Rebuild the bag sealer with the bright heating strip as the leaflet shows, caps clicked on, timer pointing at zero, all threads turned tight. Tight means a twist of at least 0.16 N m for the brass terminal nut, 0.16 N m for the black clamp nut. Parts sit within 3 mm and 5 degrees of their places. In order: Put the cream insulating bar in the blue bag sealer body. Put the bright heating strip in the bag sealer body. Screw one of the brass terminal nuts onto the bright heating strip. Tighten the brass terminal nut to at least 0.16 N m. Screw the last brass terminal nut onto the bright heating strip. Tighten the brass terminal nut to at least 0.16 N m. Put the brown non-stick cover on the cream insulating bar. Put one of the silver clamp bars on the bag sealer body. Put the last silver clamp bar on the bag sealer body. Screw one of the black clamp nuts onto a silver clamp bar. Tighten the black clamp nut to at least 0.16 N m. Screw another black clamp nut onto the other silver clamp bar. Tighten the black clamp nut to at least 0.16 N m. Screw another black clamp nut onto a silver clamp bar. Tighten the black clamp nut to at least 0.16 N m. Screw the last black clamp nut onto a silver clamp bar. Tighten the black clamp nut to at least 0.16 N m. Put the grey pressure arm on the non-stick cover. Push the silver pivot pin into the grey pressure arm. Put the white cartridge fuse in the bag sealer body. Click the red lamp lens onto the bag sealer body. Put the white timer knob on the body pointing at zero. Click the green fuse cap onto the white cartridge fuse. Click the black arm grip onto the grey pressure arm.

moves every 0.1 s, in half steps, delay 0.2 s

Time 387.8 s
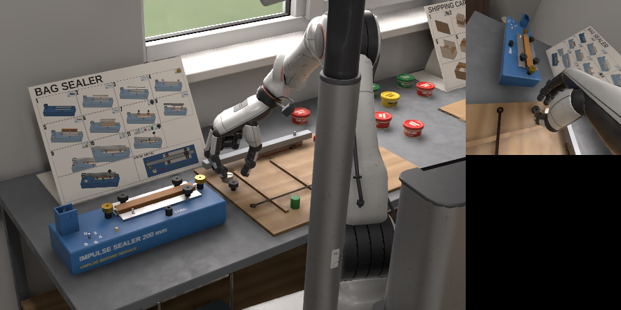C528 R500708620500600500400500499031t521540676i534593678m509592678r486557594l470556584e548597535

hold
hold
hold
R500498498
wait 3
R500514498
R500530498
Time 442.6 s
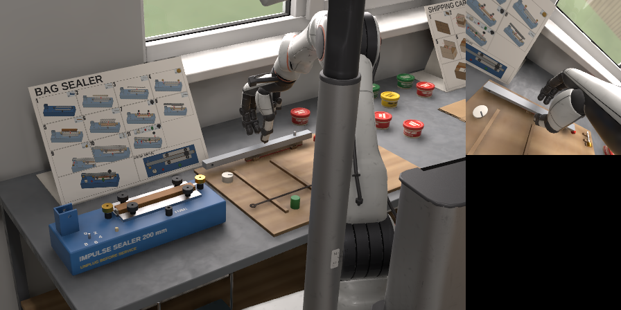C528 R519702663500600499448501585036t521538676i533595678m509595678r486557593l469555584e550601542

R506516508
R502502500502500500500
hold
R500498498
hold
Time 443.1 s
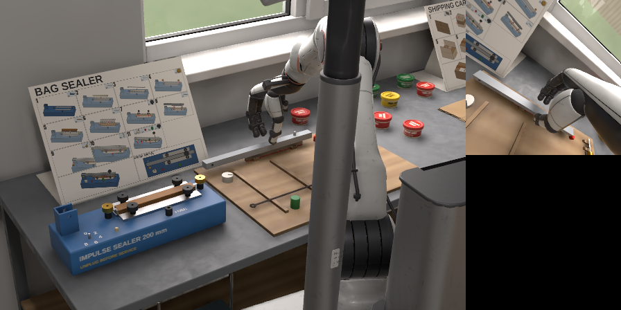C528 R521706667500600500445500583036t521538676i533595678m509595678r486557593l469555584e551603546

hold
R498498498
R498498496
hold
R500498498
hold
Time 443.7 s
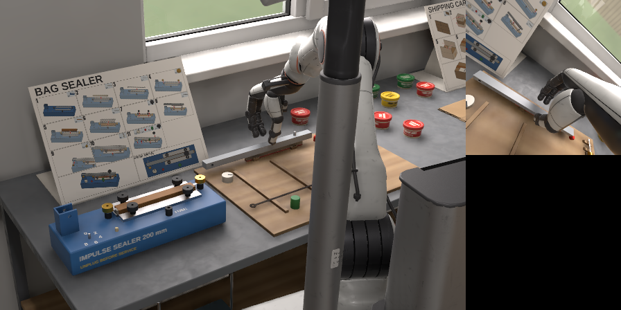C528 R521706666500600500445500583036t521538676i533595678m509595678r486557593l469555584e551603546

hold
R500510498
R500526498
R500534498
R500530498
R502520498
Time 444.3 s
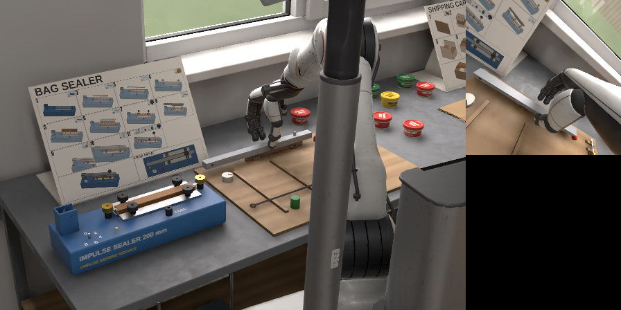C528 R521711666500600500445500583036t521538676i533595678m509595678r486557593l469555584e551605548

hold
hold
Rt500502500i500498500m500498500
Rt500506500i500495500m500494500
Ri500495500
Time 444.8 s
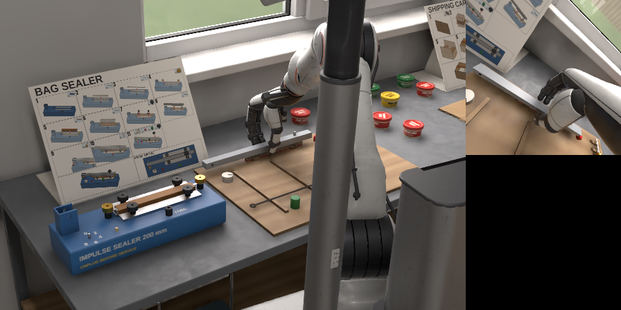C528 R521714666500600500445500583034t521539677i533594678m509594678r486557593l469555584e551605549

Rt500505500i500494500m500494500
Rt500504500i500494500m500494500
Rt500504500i500494500m500494500
Rt500504500i500494500m500498500
Rt500502499i500498499m499498499
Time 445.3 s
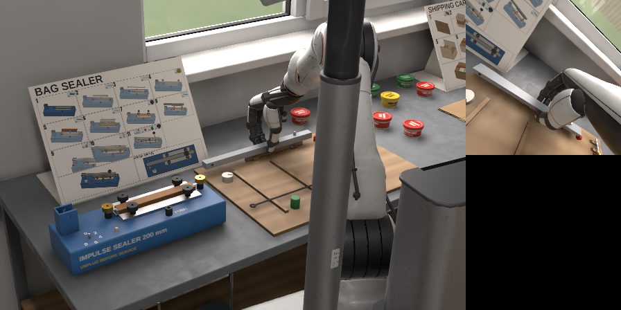C528 R521714667500600500445500583020t521545677i533586679m510585679r486557593l469555584e551605549

Rt501511497i499495498m499494497r500500498l501501498
Rt502520493i499491496m499490495r500500496l501501496
Rt503524492i498489496m499488495r500500496
R500482500r500500496l501501496
R500462500t502522493i498488496r500500496l501501497
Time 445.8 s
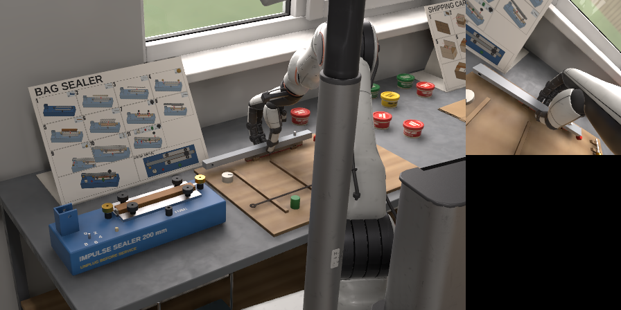C528 R521714666500600500445500583017t521547676i533585678m509585678r486557590l470556581e551605549

R500448498r500500496l501501497
R500450498r500501496l500501497
R500464498r500501496l500501497
hold
R500496498r499501496l500501497
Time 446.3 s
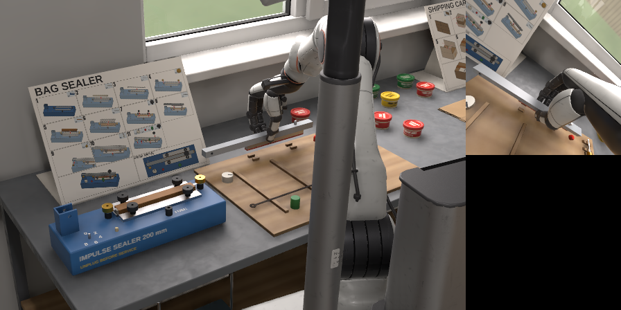C528 R521704666500600500445500583017t521547676i534584678m508584678r486558584l470558576e551603545

hold
hold
Rr500502499l500501499
R498496492
R485490477
R466484458502500502500r499502499
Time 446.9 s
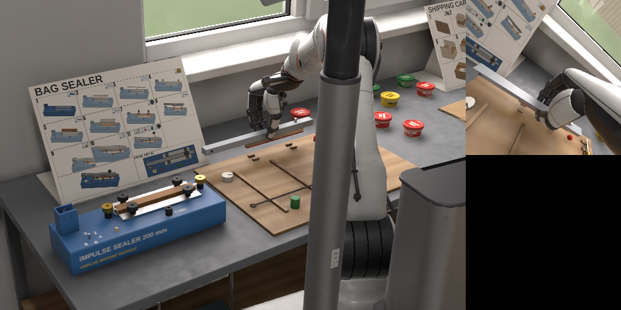C528 R520704666500600500445500583017t521547676i534584678m508584678r486560580l469560573e551603545

R449478436504500502500
R438476419504500502500
R436472413504500502500
R436474415502500504500
R432474413502498504500
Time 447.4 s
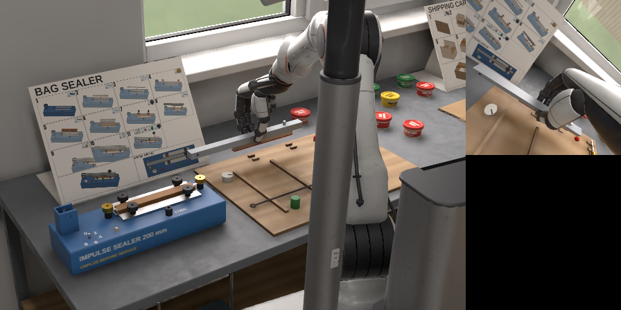C528 R508700651498600503445497584016t521547676i534584678m508584678r485561579l469560573e548594529

R432476413502498502500
R434476415502500502500
R434476413502500504500
R434474413502498504500
R434474413502498504500
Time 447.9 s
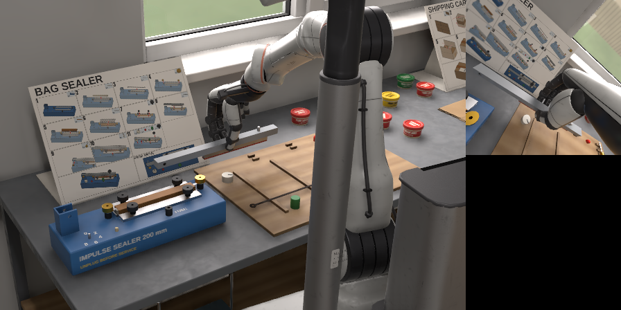C528 R488693626496600508445491583016t521547676i534584678m508584678r485561579l469560573e549589510

R434476415
R434476415500500504500
R432476415502500504500
R432476413502498504500
R432478411502498504500
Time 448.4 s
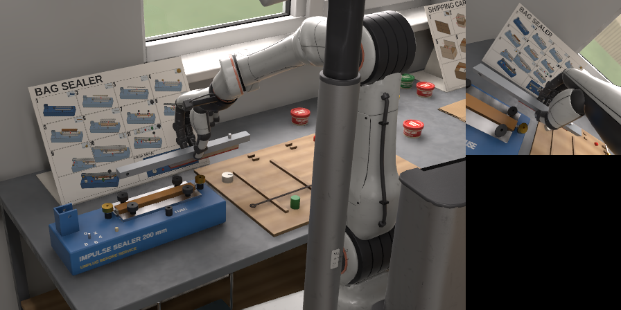C528 R472688606494599511446487583016t521547676i534584678m508584678r485561579l469560573e554588496

R432484411
R434496415500500504500
R442510425500500504500
R461524448
R481528473498498502500
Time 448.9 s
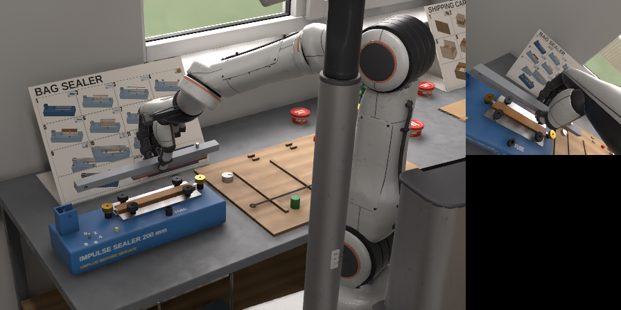C528 R452685582491598515446482582016t521547676i534584678m508584678r485561579l469560573e558588493

R494520490
hold
hold
hold
R502496500
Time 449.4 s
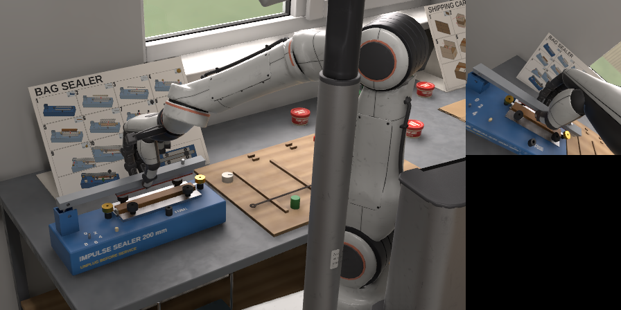C528 R449689578490598515445482582016t521547676i534584678m508584678r485561579l469560573e557588495

hold
R504496502
hold
hold
R502500500
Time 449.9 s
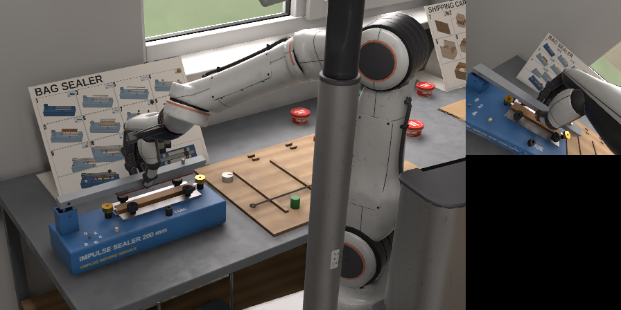C528 R449689578490598514445483582016t521547676i534584678m508584678r485561579l469560573e557588494

R502506500502502500500
R502508498
R502506498
R504502498
hold
R504498496t501523492m500489495
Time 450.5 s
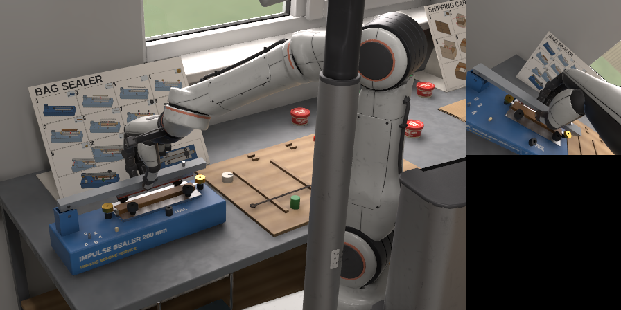C528 R449691578490598515446482582016t521547676i534584678m508584678r485561579l469560573e556588495

R504498496
R502500498496500498500
R500502502494500496500
R500504506490500492500
R498504508484500491500
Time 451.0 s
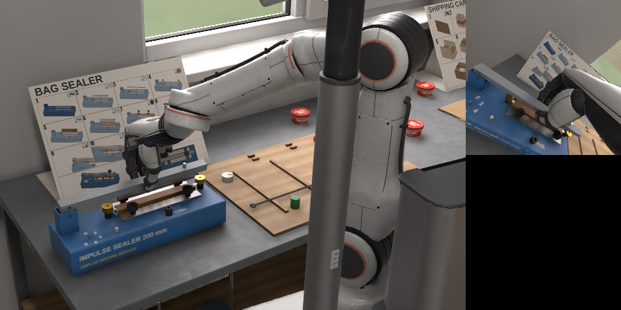C528 R449692578492599513446485583016t521547676i534584678m509584678r485561579l469560573e555588495

R496504508481498489500
R496504506486498491500
R500500502492500494500
hold
R502496500
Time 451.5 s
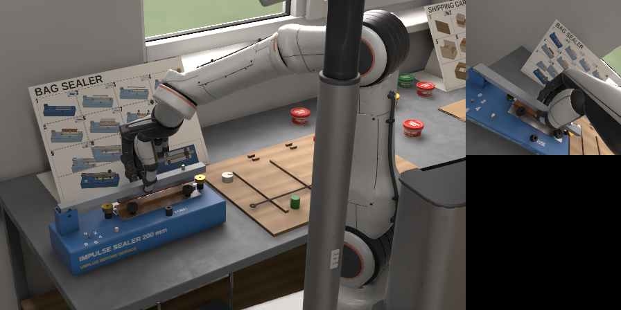C528 R449694578500600500445500583016t521547676i534584678m509584678r485561579l469560573e549588500

hold
hold
R502496500
hold
R502500500
R500504498
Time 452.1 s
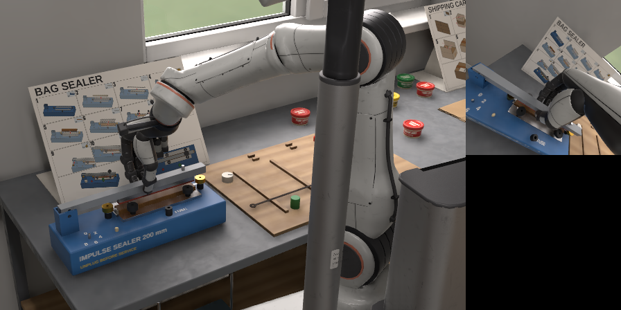C528 R449694578500600500445500584016t521547676i534584678m509584678r485561579l469560573e549588500

R498508496
R498508498
R502506498
hold
R502496500
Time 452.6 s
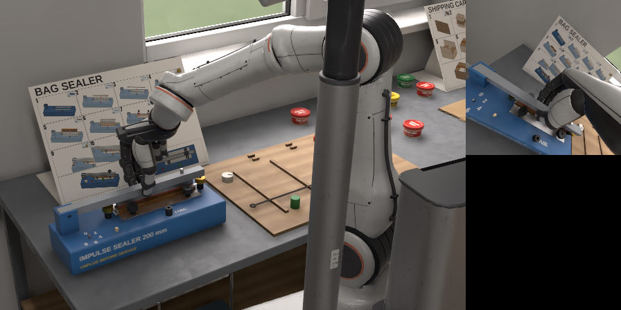C528 R448696578500600500445500584016t521547676i534584678m509584678r485561579l469560573e548588500

hold
Rt501521493m499490496
R502500500t500510497i499494498m500495498
Rt500499500i500501500m501500500
Rm500501500
Rt500499500i500502500m500502500
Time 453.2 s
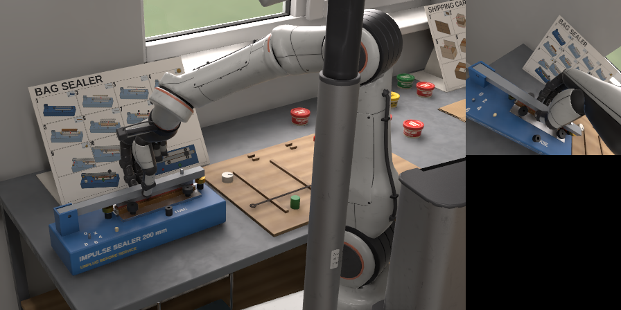C528 R448696578500600500445500584019t521545676i534585678m510585678r485561579l469560573e548588500

Rt500499500i500502500m499502500
Rt500497500i500503500m500503500
Rt500491500i500509500m500510500r500500504l500500503
Rm500509500r500497508l501497507
Rt500496500r500498505l502495506
Rr500497508l501497506
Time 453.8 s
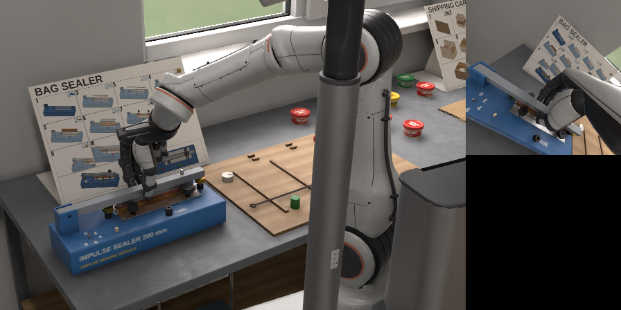C528 R448696578500600500445500584036t521537676i534594678m509595678r485560583l469559576e548588500

Rr500498507l500500504
Rl500501504
Rr500500503l501500502
Rl501499502
Rr500500501
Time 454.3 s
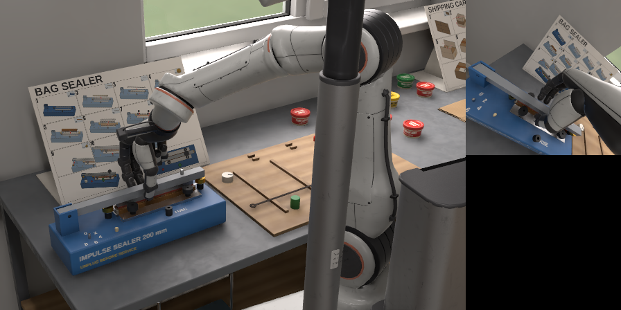C528 R448696578500600500445500584038t521537676i534596678m509597678r486557593l470556584e548588500

R502486500
R504468500
R515458511
R529460527
R536472532
R531486529
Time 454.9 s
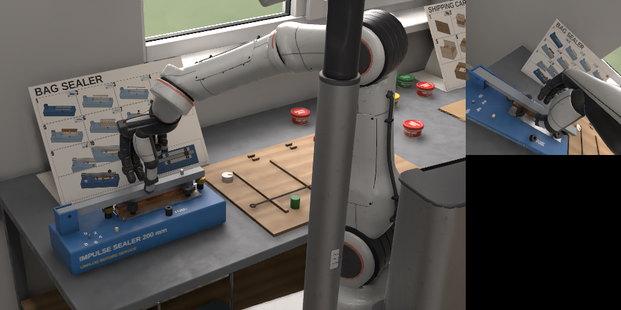C528 R451689581500600500445500584038t521537676i534596678m509597678r486557594l470555584e551588498

R521496519
hold
hold
hold
Rt500498501i499504501m500498499
